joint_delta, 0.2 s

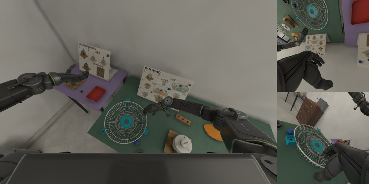R joints 44 38 -87 78 118 -38 -86, 409 -85 88, -5 19 -98, -3 98 20, 52, tips 13 7 105, 18 71 105, 3 71 105, -10 73 102, -23 73 92. L joints -45 90 29 113 -29 16 -17, 532 330 440, 98 -18 4, 11 76 64, 52, tips 13 -7 105, 18 -71 105, 3 -72 105, -10 -72 102, -24 -74 92. Torso joints 870. Base. Head 0 54. Camera 126 1 790, 58 0 -81, 0 -100 0

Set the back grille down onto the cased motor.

R466440561407563393337499t500500499i500500500m500500500r500500500l500501499 L542484418468702391373500t500501500i500500500m500500500r500500500 B500500500 E501500
